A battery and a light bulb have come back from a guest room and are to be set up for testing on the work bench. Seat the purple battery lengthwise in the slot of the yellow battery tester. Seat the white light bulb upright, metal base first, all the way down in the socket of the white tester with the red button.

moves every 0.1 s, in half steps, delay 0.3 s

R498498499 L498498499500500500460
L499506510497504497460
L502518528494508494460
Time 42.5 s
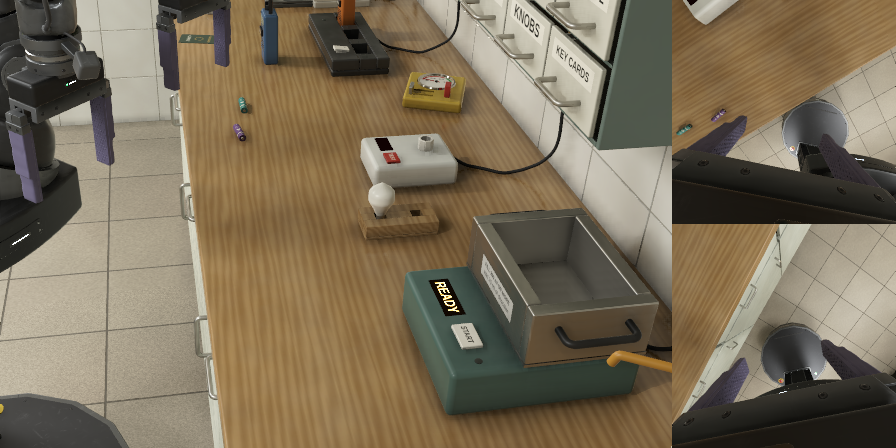C532 R418646500500600500445500416110e334572487 L447646586500600500445500416110e363570595

R498500501 L506528550486514490500
L507540567481520486460
L508548578480522483460
L509548580481524481460
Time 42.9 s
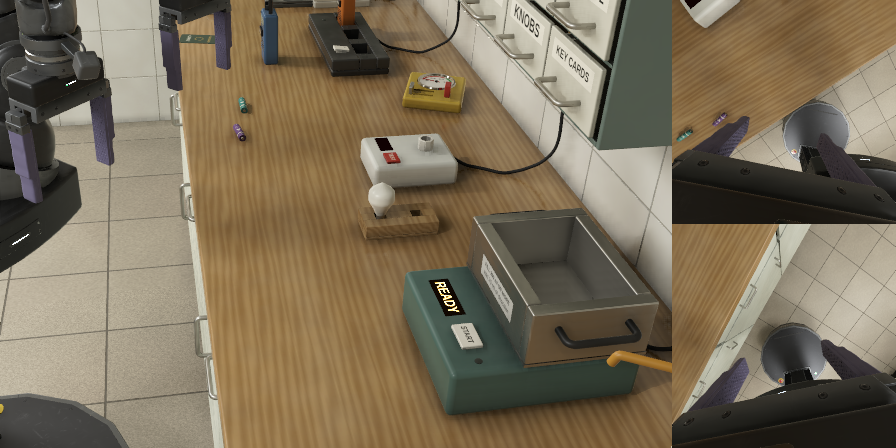C532 R418646500500600500445500416110e334572487 L447648589502600497442499418103e362570596

L510548583481524481462
L508548582478524483500
L508548582478524483500
L508548582481524481500
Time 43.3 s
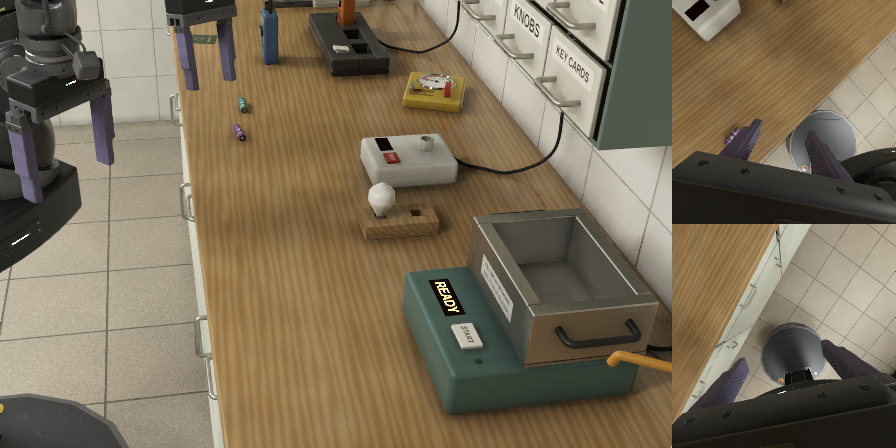C532 R417646500500600500445500416110e334572487 L450659608513597478427494432063e361571602

L507548580481524481500
L507550580481524481500
L511554568481522481500
L514558550482522484500e645552524
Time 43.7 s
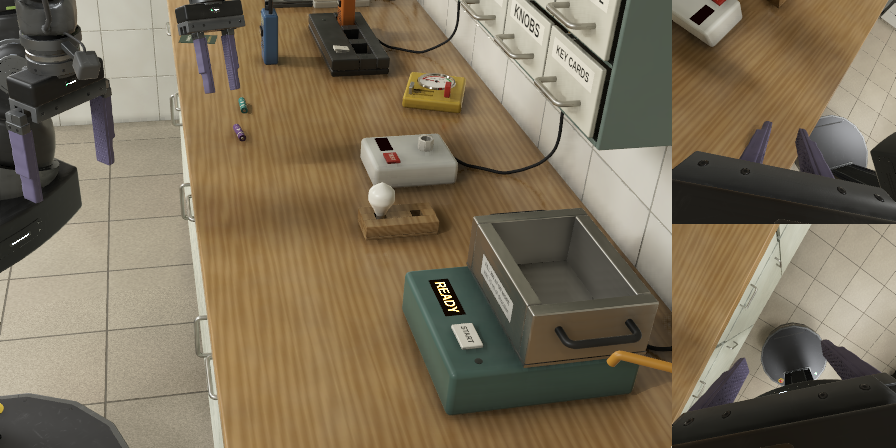C532 R417646500500600500445500416110e334572487 L452671626519589458415494448038e373573611

L514556523488516486500e606552522
L511548493492508491500e554534516
L509534478497504495500e518516510
L507526477e505506506
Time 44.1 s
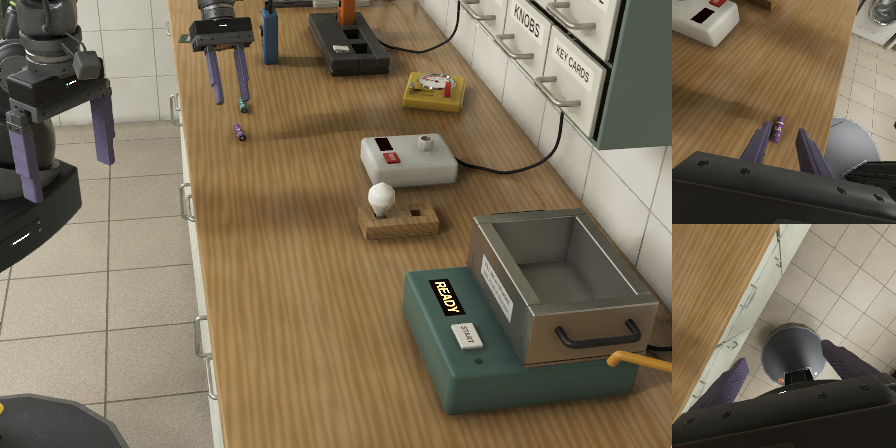C532 R418646500500600500445500416110e334572487 L455683640521579442407498464038e403580617

L503518484
L500506492500500500500
hold
hold
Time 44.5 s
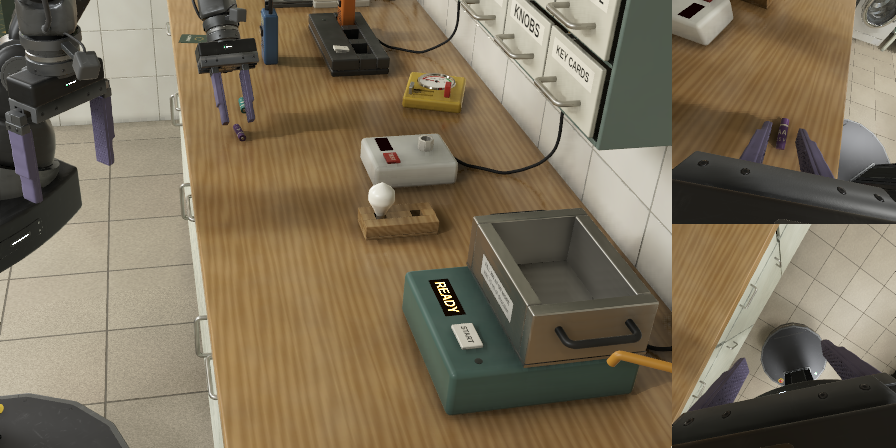C532 R417646500500600500445500416110e334572487 L457691636521577439406500467038e411585619

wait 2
L496498499
L496496499
L496496499
hold
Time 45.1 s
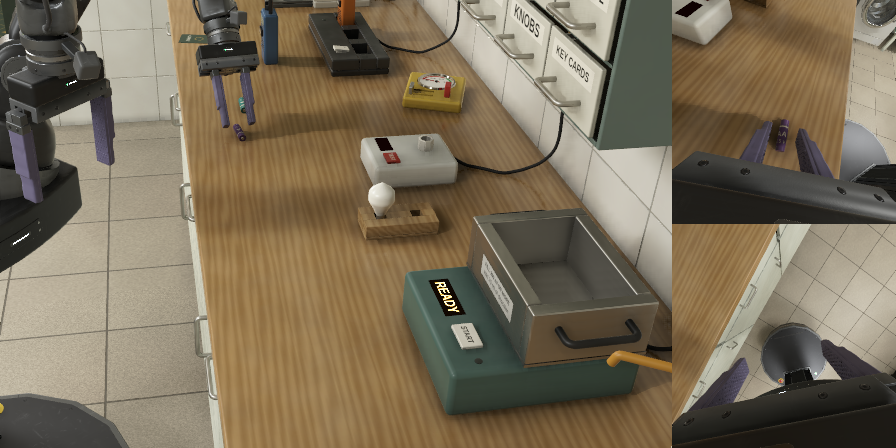C532 R418646500500600500445500416110e334572487 L458692635521577439406500467038e411585619

hold
L498500499500500500492
L499504496
L500508492
L503510490
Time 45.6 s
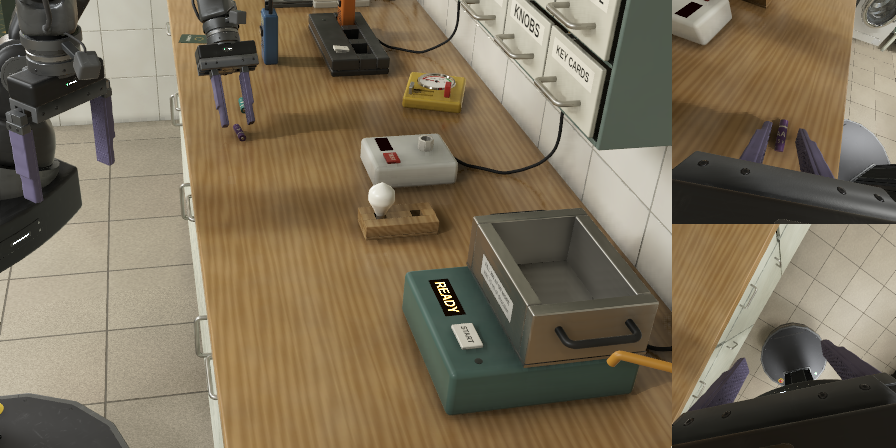C532 R418646500500600500445500416110e334572487 L457691635521577439406500466038e411585619

L502508492
L499504496
hold
hold
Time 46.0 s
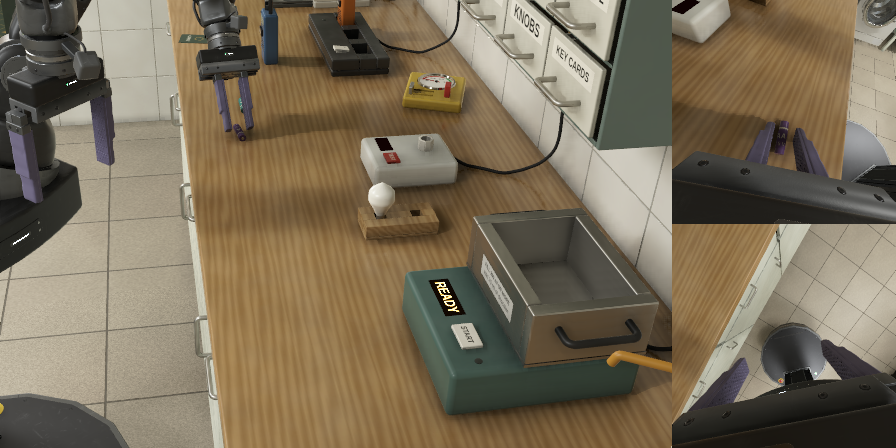C532 R418646500500600500445500416110e334572487 L458693634521577439406500466030e412586619

L498498499500500500470
hold
hold
hold
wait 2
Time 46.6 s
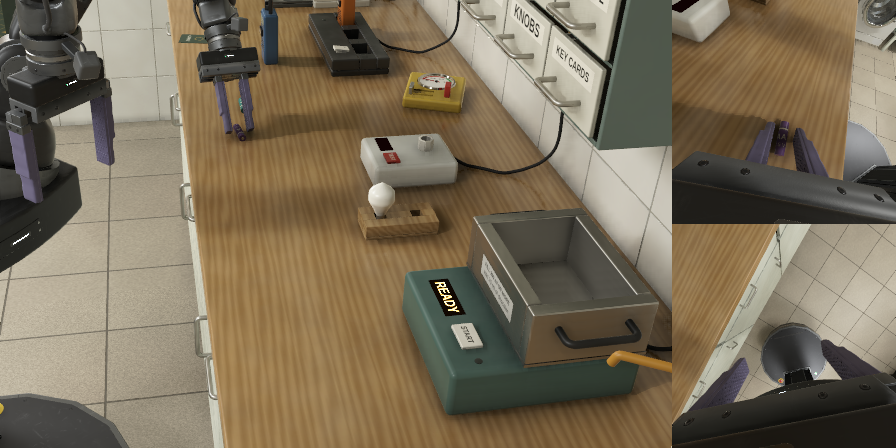C532 R418646500500600500445500416110e334572487 L458694633521577439406500466030e412586619

hold
hold
hold
hold
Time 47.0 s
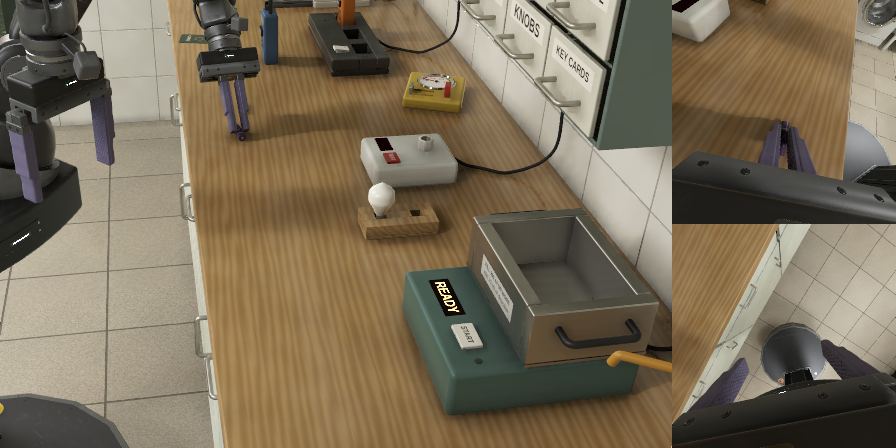C532 R418646500500600500445500416110e334572487 L458694633521577439406500466012e412586619

L498478499501496498500
L500456500501492498500
L510434503502486499500
L524426510503478497500
L552444522503474497500
L579470535503474497500
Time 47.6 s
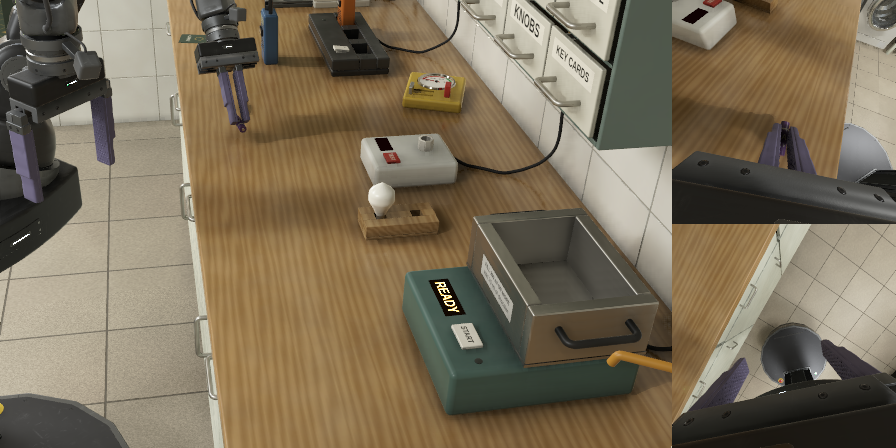C532 R418646500500600500445500416110e334572487 L459688634525577441407501462012e408583618

L592488541503474497500
L594496541504472495500
L592498541504472495500
L592496541504472495500
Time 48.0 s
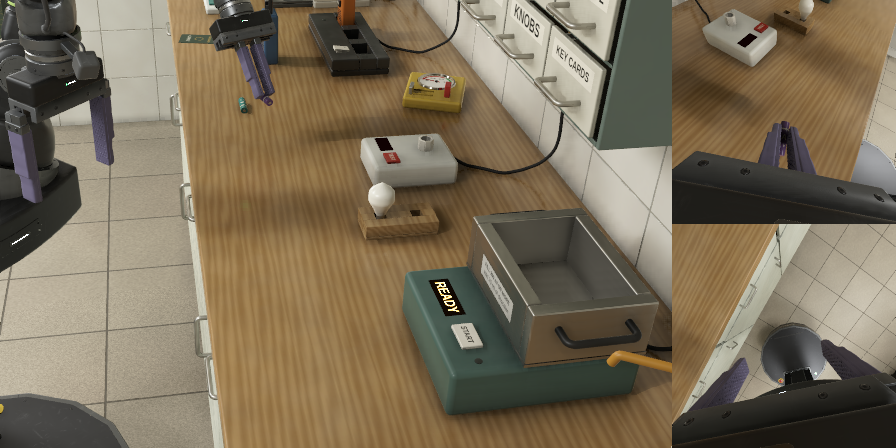C532 R417646500500600500445500416110e334572487 L470678639535578448415503447012e403580617

L592498541506472495500
L592498543506470495500
L593498543506470494500
L593498543506472494500
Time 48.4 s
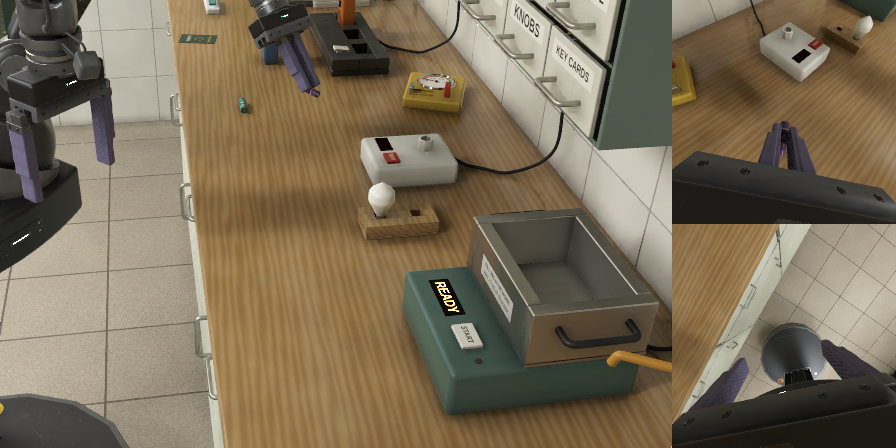C532 R418646500500600500445500416110e334572487 L494677649548578460430507429012e412585618

L592498543504472495500
L592498543504472495500
L590498542506472495500
L589496544506470495500
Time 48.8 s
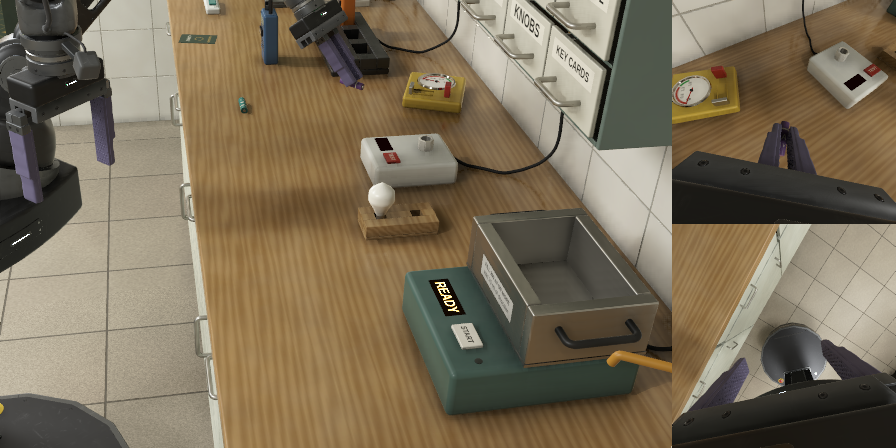C532 R418646500500600500445500416110e334572487 L512677657556578472444511418012e421592618

L590496547506470494500
L587498545506472494500
L574502539504478495500
L560506531503484497500
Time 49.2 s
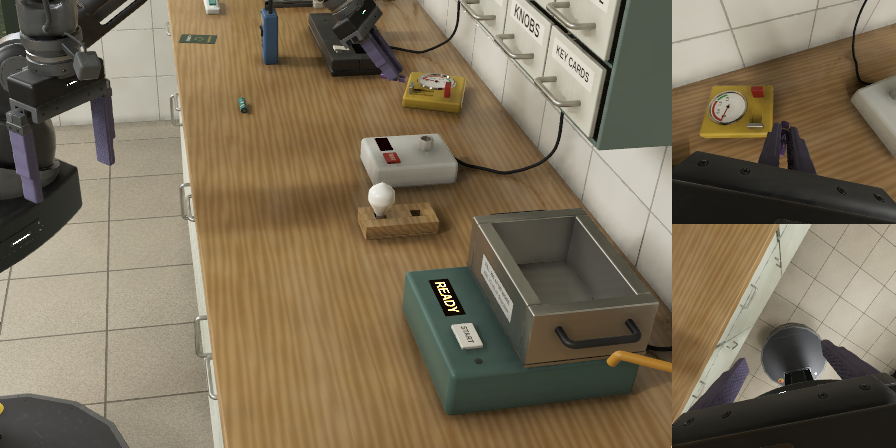C532 R418646500500600500445500416110e334572487 L533677667562577487463514408012e432603618

L535516517503490497500
L513524506
L501514502
hold
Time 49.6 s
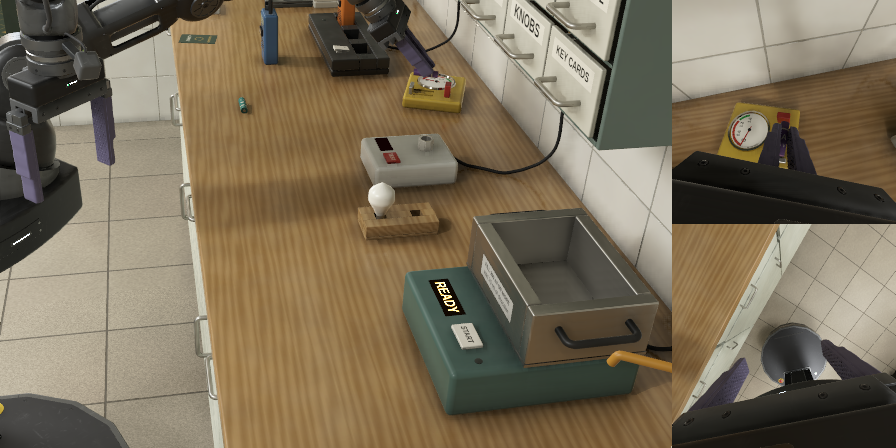C532 R418646500500600500445500416110e334572486 L551678675565576500480517403012e440621622

hold
hold
hold
hold
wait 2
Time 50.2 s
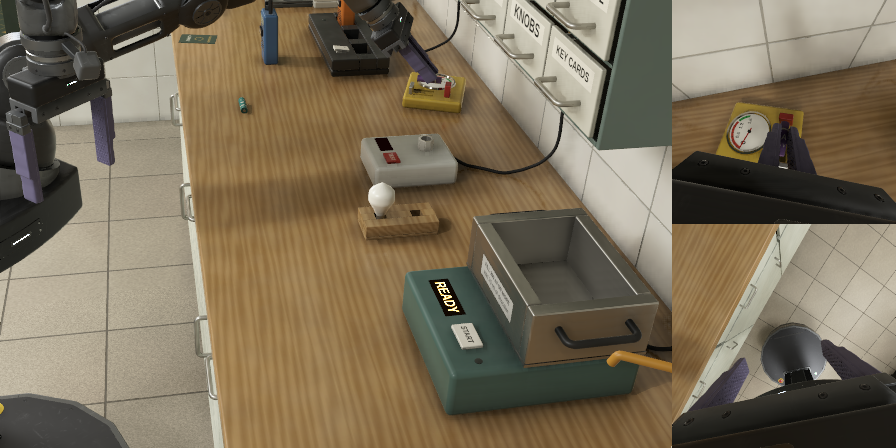C532 R418646500500600500445500416110e334572487 L552681676566575501481518403012e441624623

L494508500
L491516501498498499500
L493516502
L496516501
L496514499
L496508499
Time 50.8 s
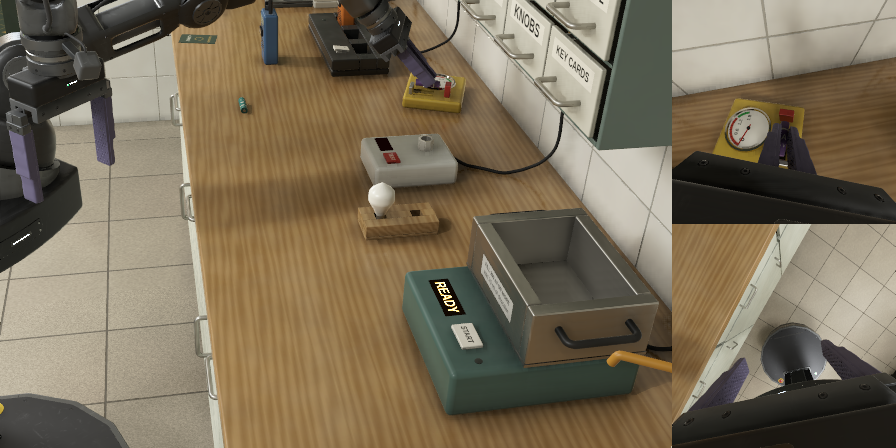C532 R418646500500600500445500416110e334572487 L551684676566575501482517403012e441624623

L496502499
hold
hold
hold
